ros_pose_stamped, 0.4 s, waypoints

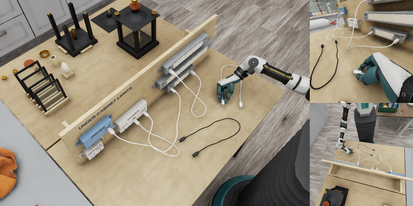R 457 -241 14, -20 63 -75, 95 31 0, 0, tips 16 35 124, 18 57 126, 6 43 66, -10 40 59, -21 40 54. Base. Camera 409 569 1058, 27 -50 -82, -89 -47 0
pose: {position: {x: 0.4572, y: -0.2408, z: 0.0138}, orientation: {x: -0.549, y: -0.758, z: -0.207, w: 0.283}}
gripper: {position: 0.0001}
thumb: {thumb_x: 0.0163, thumb_y: 0.0349, thumb_z: 0.1245}
index: {index_x: 0.0177, index_y: 0.0567, index_z: 0.1257}
middle: {middle_x: 0.0064, middle_y: 0.0433, middle_z: 0.0660}
ring: {ring_x: -0.0095, ring_y: 0.0404, ring_z: 0.0586}
little: {little_x: -0.0212, little_y: 0.0396, little_z: 0.0537}
base: {forward: 0.0000, left: 0.0000, turn_left: 0.000}

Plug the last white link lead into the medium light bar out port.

pose: {position: {x: 0.4676, y: -0.2565, z: 0.0592}, orientation: {x: -0.597, y: -0.708, z: -0.194, w: 0.322}}
gripper: {position: 0.0000}
thumb: {thumb_x: 0.0175, thumb_y: 0.0470, thumb_z: 0.1199}
index: {index_x: 0.0178, index_y: 0.0448, index_z: 0.1213}
middle: {middle_x: 0.0064, middle_y: 0.0438, middle_z: 0.0636}
ring: {ring_x: -0.0105, ring_y: 0.0415, ring_z: 0.0562}
little: {little_x: -0.0212, little_y: 0.0406, little_z: 0.0518}
base: {forward: 0.0000, left: 0.0001, turn_left: 0.000}
